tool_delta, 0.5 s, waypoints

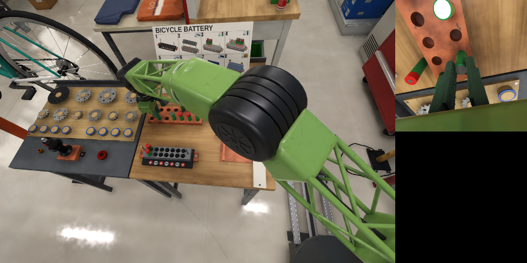R -263 675 459, 0 100 0, -11 0 -99, 17. Camera 727, -11 88 47, 99 12 0

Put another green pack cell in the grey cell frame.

R502510444500500500493
